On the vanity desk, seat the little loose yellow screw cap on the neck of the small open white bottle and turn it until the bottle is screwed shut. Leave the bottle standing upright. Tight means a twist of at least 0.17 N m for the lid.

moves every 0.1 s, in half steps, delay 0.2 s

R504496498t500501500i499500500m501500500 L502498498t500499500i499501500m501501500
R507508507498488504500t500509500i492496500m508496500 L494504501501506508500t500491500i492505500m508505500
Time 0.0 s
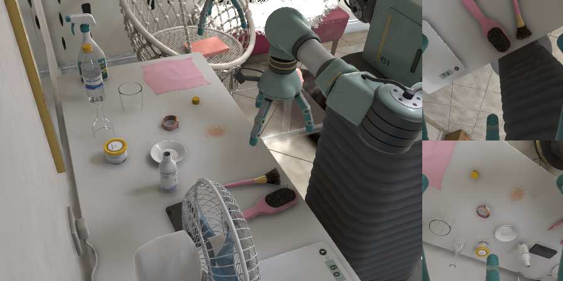C541 R509650562500600500535500406142t500418647i571541647m429541647e568576600 L541656444500600500465500594142t500582647i571459647m429459647e579606385

R516524518493470511500t500512500i490494500m510494500 L477514504502516518500t500488500i490506500m510506500
R523542531490452517500t500511500i491494500m509494500 L465526506505524529500t500489500i490505500m510505500
R526550535487442523500t500508499i491495499m509495499 L455532507508530535500t500492500i490505500m510505500
R524554537489440523500t500506500i491495500m509495500e552612574 L453536507510532537500t500494500i491505500m509505500
R521552530493442523500t500505500i491495500m509495500e546614561 L455536503510530535500t500495500i497502500m503502500
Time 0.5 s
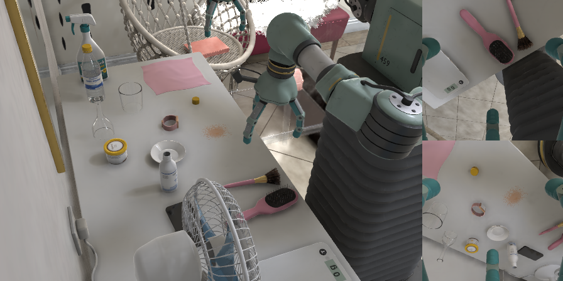C541 R512656566492600494556499417119t500432647i558534647m442534647e574585610 L535660445486599503477494597119t500568647i558466647m442466647e579610383

R516548522498446520500t500506500i490494500m510494500e537596544 L458534501510526533500t500495500i497502500m503502500
R512542517500450520500t500507500i490494500m510494500e533548526 L460532502511524531500t500502500i496503500m504503500
R512544517500450518500t500508500i490494500m510494500 L460534502513524532500t500501500i498501500m502501500
R510556521504440521500t500508500i490494500m510494500 L451544503516530538500t500500499m501501500
R506568523508428523500t500508500i490494500m510494500 L441556502519534546500t500491500i490506500m510506500
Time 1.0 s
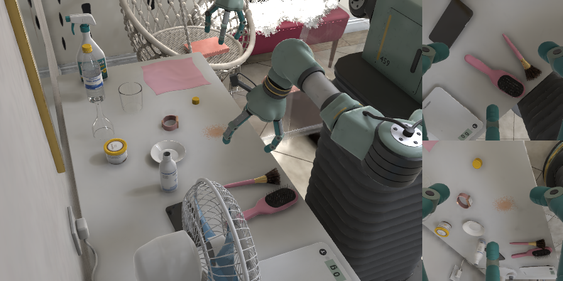C541 R514667572481597484584508447089t500443647i543525647m456525647e584602620 L524668446464592516501483599106t500564647i551470647m449470647e583622378

R494578515514418524500t500508500i496497500m504497500 L433566503521534552500t500496500i501500500m499500500
R483578508518416520500t500509500i496498500m504498500 L432570501520530554500t500499500
R470580499523414513500t500504500i498499500m502499500 L434574499518526556500
R459578492525414507500t500504499i491495498m509495498 L438578497516522558500
R448580482530414501500t500504500i499499500m501499500e431682470 L442580496514518560500
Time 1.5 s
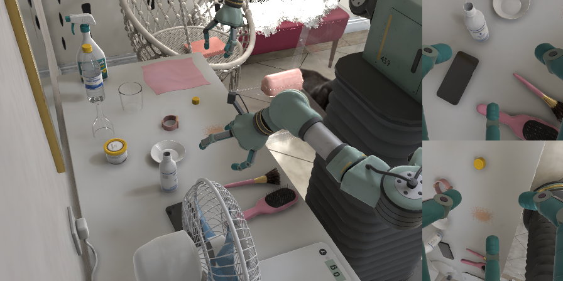C541 R512684574478596481597524505067t500455647i535520647m465520647e583607620 L509681447440570539532476592103t500560647i551471647m449471647e592646373

R440580475530414497500t500505500 L444582494511514562500
R431578464531412491500t500501500i501501500m499501500 L448582494507510561500
R428574458532414485500t500502500i502501500m498501500 L454580493504506559500
R432564457528424483500t500502500i501501500m499501500 L463572492500502552500
R444548464522438484500 L473560491499500544500
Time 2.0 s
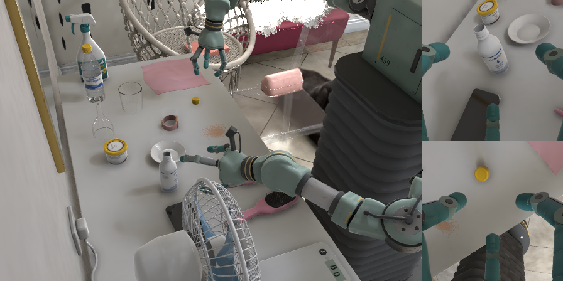C541 R498702570492599491573512567061t500459646i533519646m468519646e566641608 L496698447421536550550489586104t500560647i552470647m448471647e602670380

R466524478513462491500 L484536496499498528500
L496514500
R500498500
hold
hold
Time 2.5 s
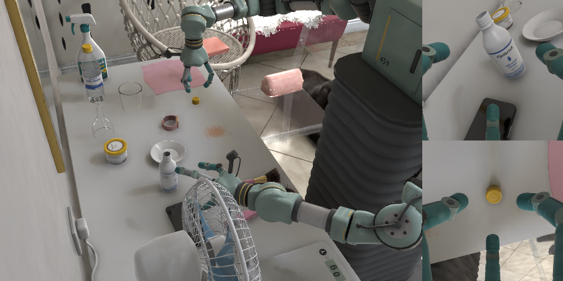C541 R491709565500600500551500586061t500461646i533519647m467519647e554646597 L492706446416520550551500586104t500560647i552470647m448470647e603678386

L502498498500500500500
hold
R504494496
R504492496
hold
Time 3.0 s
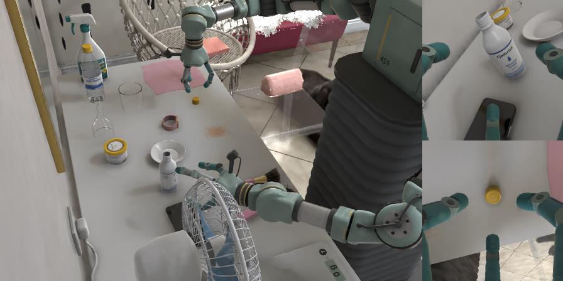C541 R491709565500600500552500586061t500461646i533519647m467519647e554646597 L492706446416520550551500586104t500560647i552470647m448470647e603678386

hold
hold
R502500498i499500500m501500500 L500498500t500498500
R504518498t500505500i496497500m504497500 L489502507498500498500t500494500i496502500m504502500
R506540501 L476508518
R508558501t500505500i496497500m504497500 L461512526496500496500m504502500
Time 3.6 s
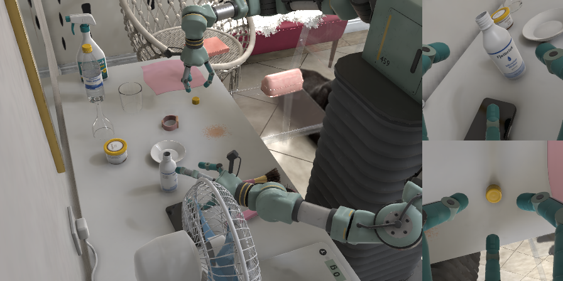C541 R491710565500600500552500586059t500462646i532519647m468519647e554646597 L491707446416520550551500586101t500558647i552471647m449471647e603678387

R506564501t500505500i496498500m504498500 L452518531495500493500i496502500m504502500
R504556498t500502499i497499499m503499499 L448518533493500491500i496502500m504502500
R502544500t500507498i490495497m510495497 L450518531495500491500t500499500i496502500
R502528498t500502499i497499499m503498499 L457516526495500493500t500498500m502501500
R504516500t500507498i492495497m508495497 L465512522t500497500
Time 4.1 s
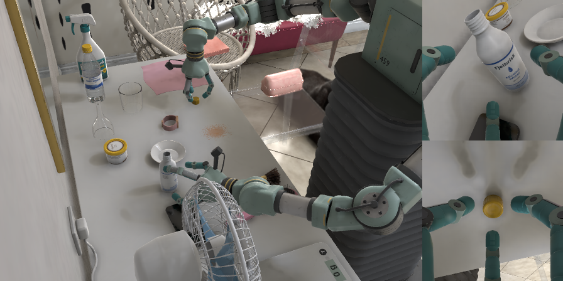C541 R491723565500600500552500586039t500471645i523514645m477514645e555652595 L479712453417526549551500586089t500554647i545474647m455474647e590672396

Rt500500501i500500501m500500501 L476506516t500497500i495503500m506503500
R504500498t500504499i494496498m506496498 L485502512i499500500m501500500
Rt500496502i505503503m495503503 L493500505
Li502499500
Rm494504502
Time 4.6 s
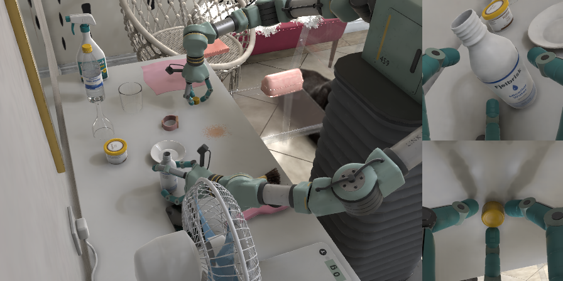C541 R492725565500600500552500586032t500474645i520512644m480511644e555654594 L474713456417528549551501586084t500551647i543475647m457475647e583667404

hold
Ri501501500
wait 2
L506494501
L508492499
L510492499
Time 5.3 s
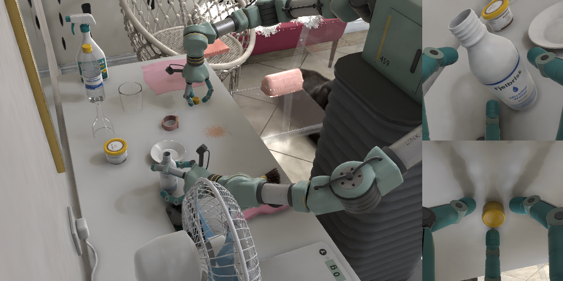C541 R492725565500600500552500586043t500470647i526515647m474515646e555654594 L474714456417528549551501586085t500551647i544475647m456475647e583667404

hold
hold
hold
R502496500t500503500i497498500m503498500 L504498502t500497500i497502500m503502500
Rt500505500i495497500m504497500 L506500503t500495500i496502500m504503500
Rt500505500 L506502505t500495500i496502500
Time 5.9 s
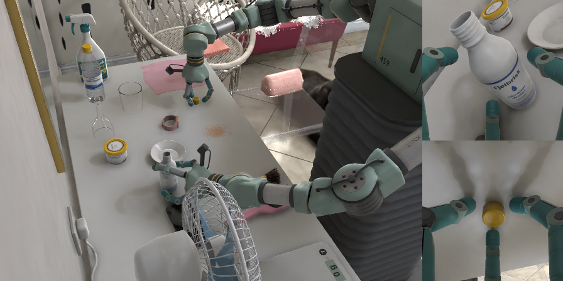C541 R492725565500600500552500586042t500471647i525515647m475515646e555654594 L475713456417528549551501586084t500550647i544475647m457475647e584668403

Rt500505500i495497500m504498500 L508504503t500495500i496502500m504502500
Rt500505500i495497500m504498500 Lt500495500i496503500m504502500
Rt500505500i495497500m504498500 Lt500495500i496503500m505502500
Rt500505500i495497500m504498500 Lt500495500i495503500m505503500
Rt500505500i495497500m504498500 Lt500495500i495503500m505503500
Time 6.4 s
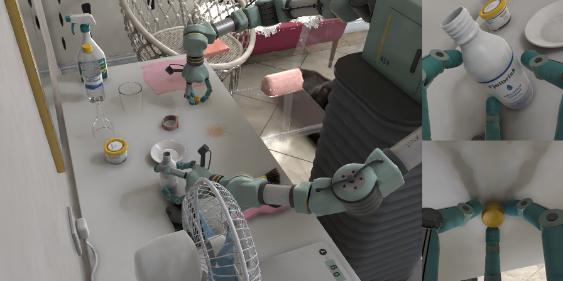C541 R492725565500600500552500586026t500479647i518511647m481511647e555654594 L475715457417528549551501586069t500542647i537479647m463478647e584669404

R502496498t500503498i495497497m504498498 Lt500495500i495503500m505503500
R502492496t500509496i488492493m512493494 Lt500499500i495503500m501501500
R501472486t500515492i481489488m519489489 Lt500494499i492504498m507505498
R501446472500496500500t500516492i480488487m520488488 L504494500t500487497i484509495m515510495
R497412453500480500500i480489488m519489489 L506490501t500481494i479513491m521513491
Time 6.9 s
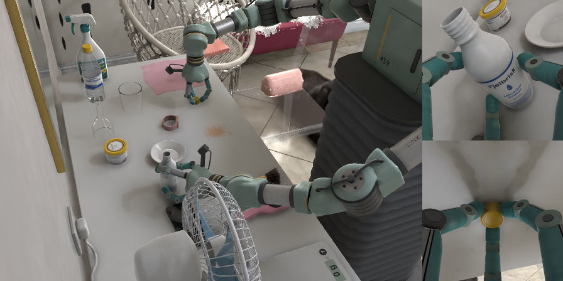C541 R492724565500600500552500586022t500481646i515509646m483510646e555653594 L475714457417528549551501586061t500539647i533481647m467480647e584669404

R498388439500458500500 L508484501i484511493m518513493
R496370429500436500500 L518482504500500500500t500478493i489512495m514514494
R496364421500424500500 L527482509500500498500t500480494i493513497m508514496
R496368409500418500500 L537486512i494514497
R495378395500416500500 L541490512498500498500i494515496m507515496
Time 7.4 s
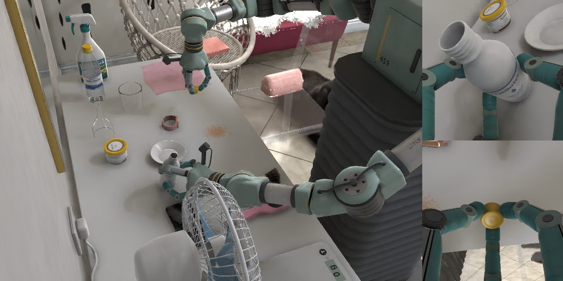C541 R490701552500600500521500598021t500482646i515509646m483510646e549642592 L477713458418529549551501586047t500537647i522483644m477482644e586671402

R495396379500414500500 L541498512
R492416364500414500500i482488488 L535502510i494515496m506516496
R492444352500414500500 L527506509
R489466344500414500500e439478377 L517508506i496515496m505516496
R489486340500414500500e446486367 L510506503
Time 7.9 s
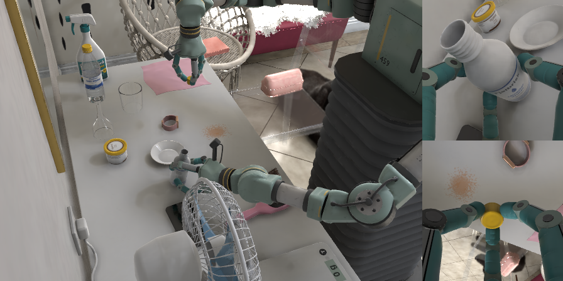C541 R488680525500600499457500590021t500482646i515509646m483510646e536630577 L484713460418530549551501586046t500538647i522484645m477483645e594678400

R489496340500414500500e453490358 L506504501i497515496m504516496
R491502340500416500500
R491502342500416502500 L506502501i497515496m502516496
R490502350500422502500
R493502362500428502500
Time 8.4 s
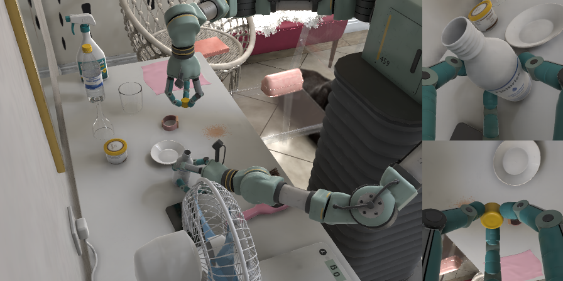C541 R486679490501600500411501546021t500481646i515509646m483510646e526626547 L485714460418530549551501586047t500539647i524485645m478484645e594679400

R494502385500438502500i482488489m518488489 Lt500478493i497514496m500516496
R496500407498448502500
R498498443498468502500 L504500500
R501498474
hold
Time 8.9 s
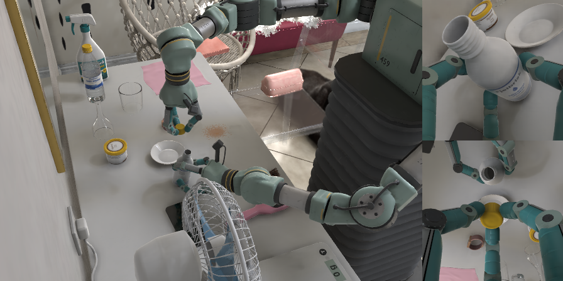C541 R484680466500600500400500502021t500481646i515509646m483510646e526623522 L485714460418529549551501586047t500539647i524486645m478484644e595680401

hold
R504498500500500500500
hold
hold
hold
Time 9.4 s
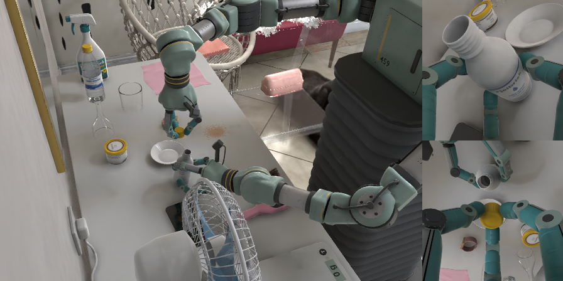C541 R484680465500600500400500501021t500481646i515509646m483510646e527623521 L485714460418530549551501586047t500540647i524486645m478484644e594679400

R502496502
L504498500498500498500
L506492501498500496500e494494499
L506488503495500489500e490488497
L504486502494500483500e484480496
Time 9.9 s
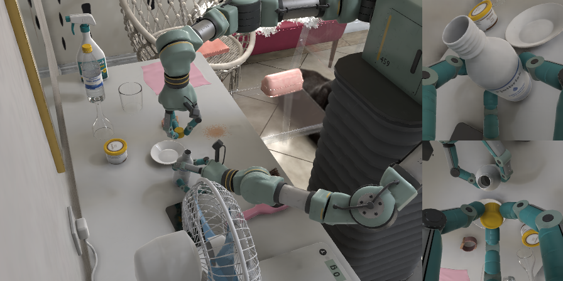C541 R483680465500600500400500501021t500481646i515509646m483510646e527623521 L485714460418531548551501586047t500540647i524486645m477484644e594679400

L502486504490500479500e474470495
L503490506488500477500e468464497
Ri483488490m518488489 L503494506488500481500e470464499
L504498504491500487500
L504502502497500492500
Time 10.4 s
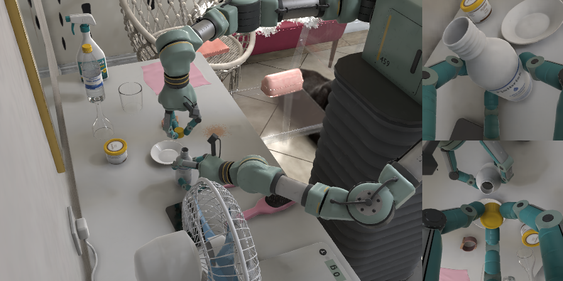C541 R483680465500600500400500501021t500481646i515509646m483510646e527623521 L485713461424546546551500586047t500540647i523486645m477485644e591675399

L504504500
L504502500t500477493i498514497m501515498
hold
hold
hold
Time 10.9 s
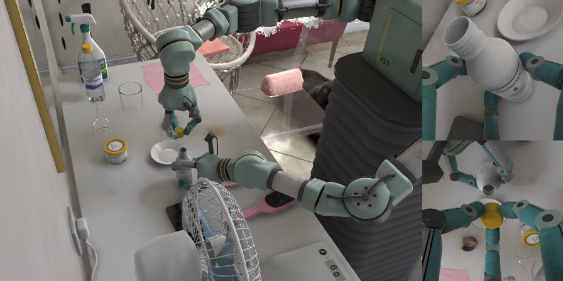C541 R483680465500600500400500501021t500481646i515509646m483510646e527623522 L485714461425549545551499586047t500540647i524486645m477485645e589673399

Lt500482495i496506498m503508498
Lt500494498i499504499m500504499
Lt500501500i501500500m499500500
L504496500t500502500i502500500m498499500
Lt500503500i503499500m496499500
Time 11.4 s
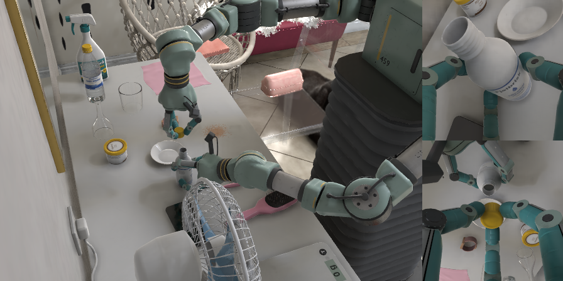C541 R483680465500600500400500501021t500481646i515509646m483510646e527623521 L485714461425549545551499586049t500541647i524485645m478484645e589673399

L504496500500500502500t500503500i504498500m495498500
L504496500501500506500t500512500i515492501m484492501
L506496501505500511500t500509500i515492501m484493501
L506498499510500517500t500503500
L506498499514500524500t500497499i506497500
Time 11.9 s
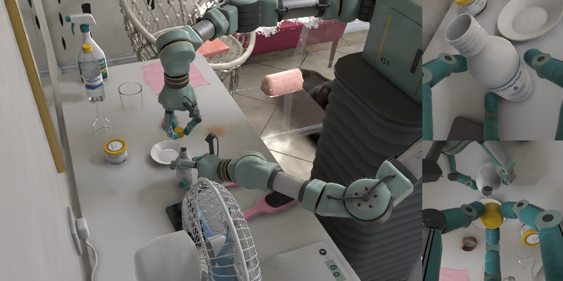C541 R483680465500600500400500501021t500481646i515509646m483510646e527623521 L485714461424545546551499586078t500552647i538478646m462477646e590674399

L506500499515500526500m497499500
L508500499515500528500t500498500
L506500499514500524500
L506500501510500519500
hold
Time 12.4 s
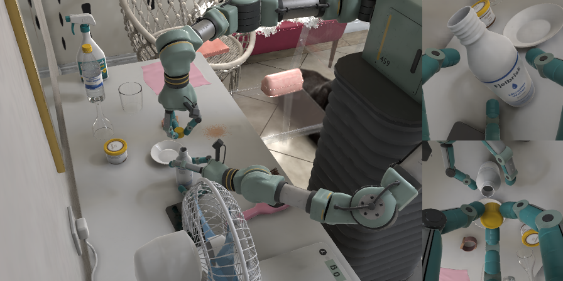C541 R484680465500600500400500501021t500481646i515509646m483510646e527623521 L486714461417527549551500586081t500549647i542476646m458476646e596681401

hold
L504496500502500502500
hold
L504496500
hold
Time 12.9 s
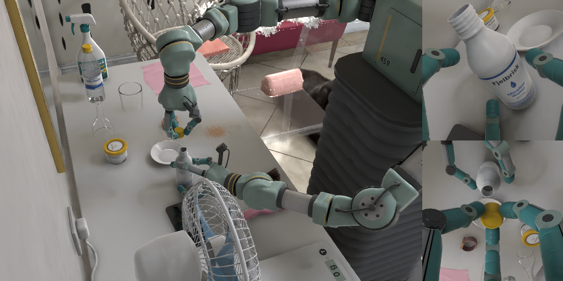C541 R483680465500600500400500501021t500481646i515509646m483510646e527623521 L486714461416521550551500586081t500549647i542476646m458476646e597682402

hold
Rt500516492i483487490m517487490
hold
L502494502
Rt500512495i489491494m511491494
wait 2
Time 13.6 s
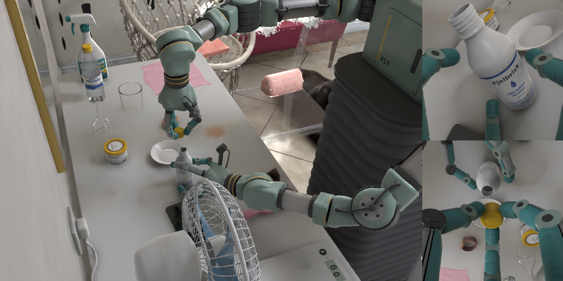C541 R483680465500600500400500501021t500481646i515509646m483509646e527623521 L485714461416521550551500586081t500549647i542476646m458476646e596682402

R512518497t500512494e503526492 L504498502
R519538496e503538494
R519552496 L506498505
R512546499
R508536501
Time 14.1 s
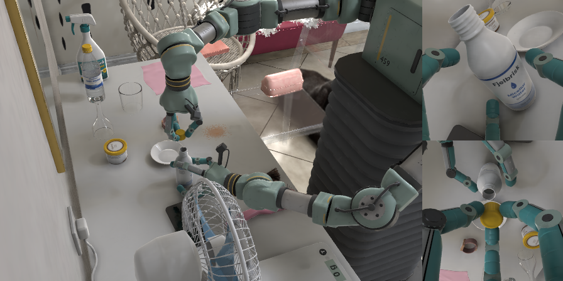C541 R485686464500600500400500501022t500481646i516509646m483509646e527627522 L486714461416521550551500586081t500549647i542476646m458476646e596682402

R506526501
R504516500
R502512500
R502510500
R504510500
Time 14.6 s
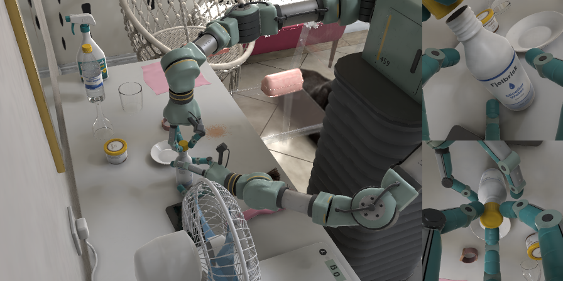C541 R486692464500600500400500501022t500481646i516509646m483509646e527631522 L486714461416521550551500586081t500549647i542476646m458476646e597682402

hold
hold
hold
hold
hold
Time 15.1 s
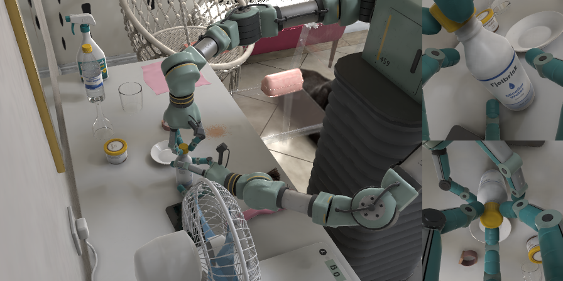C541 R486694464500600500400500501022t500481646i516509646m483509646e527632522 L486714461416521550551500586081t500549647i542476646m458476646e597682402

hold
R504496502
hold
hold
hold
R504506500 Lt500496500i496502500m504502500
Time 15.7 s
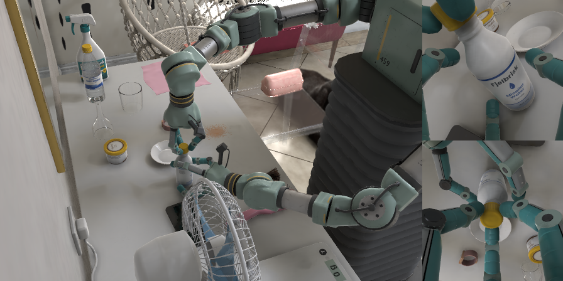C541 R486694464500600500400500501022t500481646i516509646m483509646e527632522 L486714461416521550551500586081t500549647i542476646m458476646e597682402

R504516500 L504498500t500495500i496503500
R504520500 Lt500495500i496503500m504502500
R504518500500504500500e501504488 Lt500495500i496502500m504502500
R504514500500522500500t500513494i488490493m512491493 Lt500495500i496502500m504502500
R504514502500546500500t500515493i486489492m515490492 L502498502t500495500i496502500m504502500
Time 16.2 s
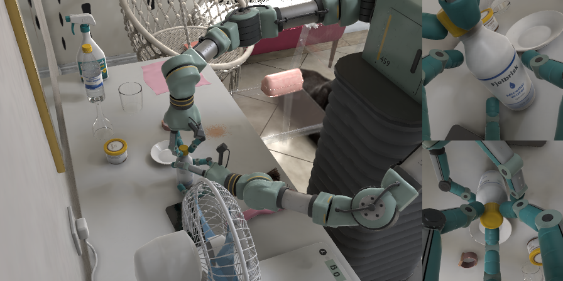C541 R486696464500600500400500502021t500481646i515509646m483509646e528633522 L486714461416521550551500586069t500542647i537479646m463478646e596682402

R502512502500580498500t500516492i484488491m516488491 Lt500495500i496502500m504502500
R502512502500606498500t500517492i483488490m517487491 Lt500501500i496502500m504502500
R502512502500624498500m517487490 Li496502500m504503500
R504512502500630500500 Lt500496499m502502500
R504512504500630500500 Lt500487497i490506497m509506498
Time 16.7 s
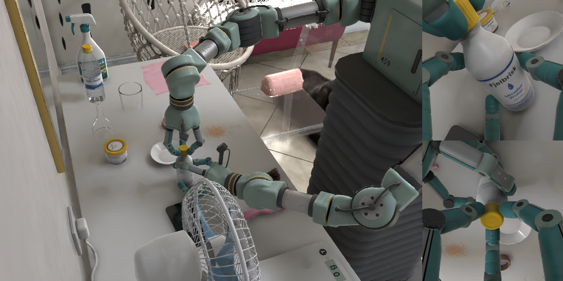C541 R486696464500600499418500557021t500481646i515508646m483510645e528634522 L486714461416521550551500586062t500541647i533481647m467480646e596682402

R504512504500630498500 Lt500481495i483511494m516510495
R504512504500630498500e503514490 Lt500480494i481513492m518512493
R504512504500632498500e503512492 Lt500479494i483514493m515513494
R504512504502632498500e503504492 Li489514495m510513495
R504512504500632498500e503508494 Lt500480495i491515496m508513496
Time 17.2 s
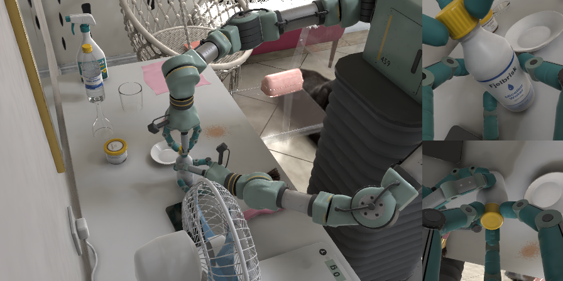C541 R486696465500600499501501600021t500481646i515508646m483510645e528636522 L486715462416521550551500586050t500538646i524481645m476482645e596682402

R504512504500630500500e501508494 Lm508514496
R504512504500630500500e502508498 Li492516495
R506512505500630498500e501506494 Lt500480494i493517494m507515495
R506512503500632498500e503506494
R504512502500632498500e503510490
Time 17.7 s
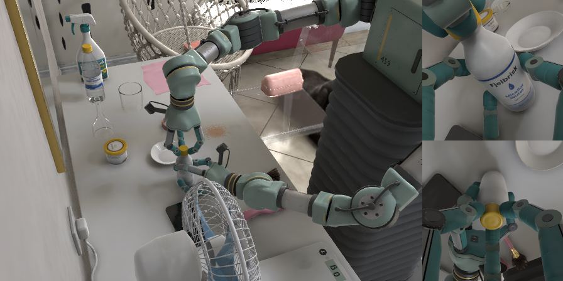C541 R486696465499600499584501554021t500481646i515508646m483510645e528636523 L486715461416521550551500586050t500539647i524482645m476483645e596682402

R504512502500632498500e503510490 Li494517495m506515496
R506512503500630498500m516487491e503512490
R506512503500630498500e501506490
R504512500500630500500e503508492 Li495517495m505515496
R504512500500632500500e501504490
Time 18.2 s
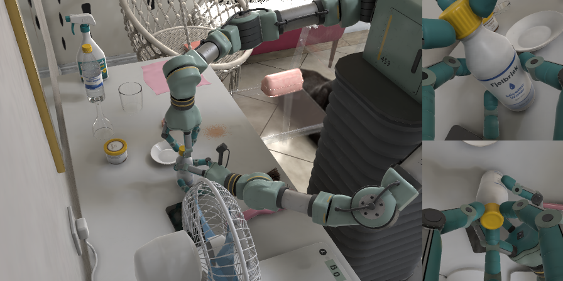C541 R486696465500600499592500460021t500481646i515508646m483510645e528637523 L486715461416521550551500586050t500539647i524483645m476483645e596682402

R504512500500632498500 Li496518496m504515496
R504512500500632498500e503506488
R504512500500630498500e503510486 Li496517496m503516496
R504512500500630500500e501504490
R504512500500630498500i481491490m514485491e505514488
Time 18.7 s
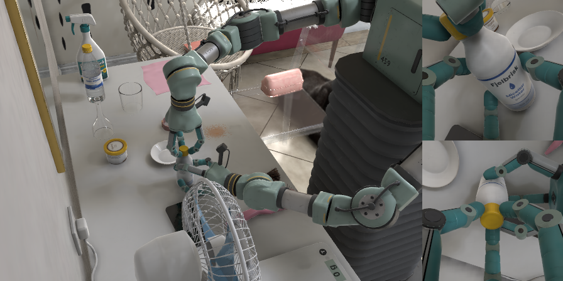C541 R486696465499600500517500402021t500481646i516507646m484510645e528636522 L486715461416521550551500586050t500539647i525483645m476483645e596682402

R504510500500632498500i479494490m512484491
R504510500500632498500i477497490m510482492
R504510500500626500500i476499490m509480491
R504510500500588500500i476501491m507479492
R504510500500548500500i476504491m506476491
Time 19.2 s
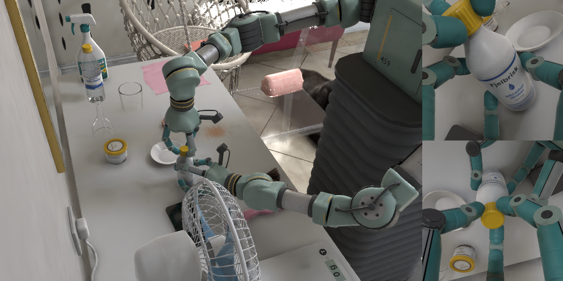C541 R487697464500600500423500436020t500481646i517499644m489515645e529639521 L486715461417521551552500585050t500539647i525483646m475483645e596682402

R502508502500516500500t500517491i479509493m507474490
Ri479511493
hold
Rt500513494i484506496m508481493 Lt500484496i494509497m505509497
R502504502t500504498i495501499m503494498 Lt500495499i499504499m501504499
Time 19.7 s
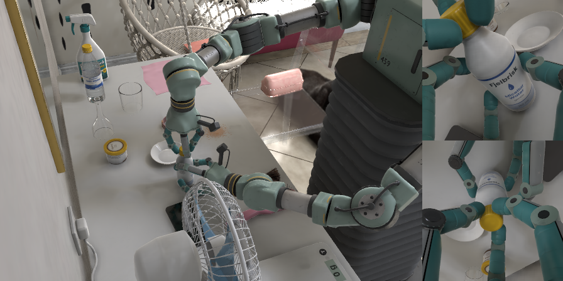C541 R487697464500600500417500445020t500482646i516499644m488516645e529640521 L486715461417521551552500585050t500539647i525483646m475483645e596681402

R502502502t500499500i501500500m499500500 Lt500501500i501500500m499500500
R504500502t500498500i501501500m497500500 L502496500t500503500i502500500m498500500
R504496500t500497500i502503500m496500501 Lt500503500i503499500m497499500
R504494500t500496500i503504501m495501501 L502494498t500504500i505499500m495499500
R504488500t500487501i513515502m485504502 L502490498t500512500i516493501m483493501
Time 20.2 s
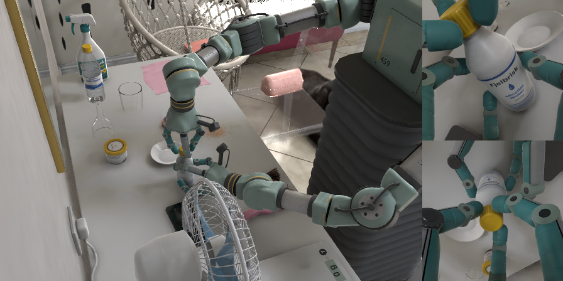C541 R487697464500600500416500445025t500479646i519498644m487518644e529640521 L486715461416522551552500586055t500543647i526481646m474481646e596682402

R504470500t500480501i518519502m477506502 Lt500513500i517492501m482492501
R504448502i515517501m481504501 L506488497t500507500i514494500
R512424505i509510501m489501500 L521486490t500501500m493497500
R521410510i503505501m495500500 L539478478t500498500
R538412520i501503500 L558470468
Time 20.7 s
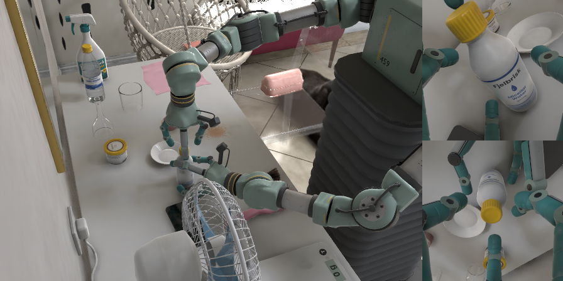C541 R487690465500600500416500446066t500458647i536519646m465522647e528636522 L486713461416522550551500586089t500554647i545474647m456473647e597683401

R553424528 L571464459
R559446532 L577464458
R555462528e498496540 L577464458
R536478520e500506520 L568468463
L556472468e552506467
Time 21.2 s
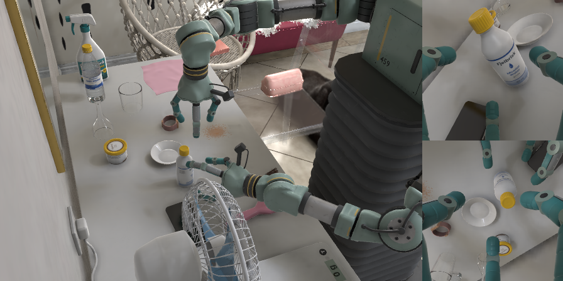C541 R498674470500600500416500446069t500457647i537521646m463522647e526629533 L502706451416522550551500586090t500553647i546474646m455473647e612688390

R506496503 L534482480500500500500e530504481
L517490492e513502493
Le498498498
hold
L502496502
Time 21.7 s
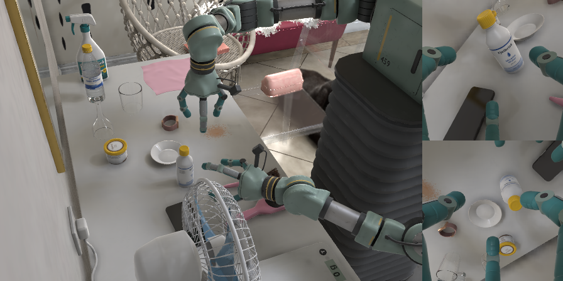C541 R499674471500600500416500446069t500457647i537521646m463522647e526630534 L508703448416522550551500586090t500553647i546474646m455473647e620689386

hold
hold
hold
L502498500
hold
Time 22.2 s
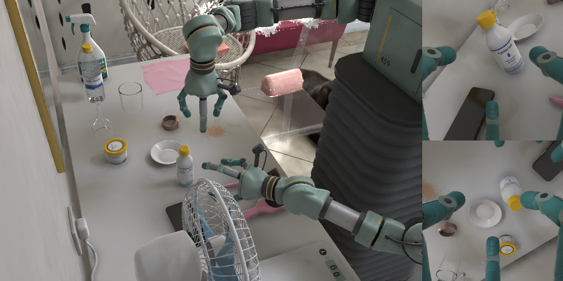C541 R499674471500600500416500446069t500457647i537521646m463522647e526630534 L508703448416522550551500586090t500553647i546474646m455473647e620689386

hold
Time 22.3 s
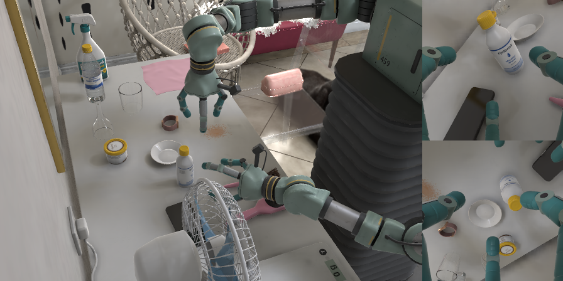C541 R499674471500600500416500446069t500457647i537521646m463522647e526630534 L508703448416522550551500586090t500553647i546474646m455473647e620689386

hold
hold
hold
hold
hold
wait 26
done
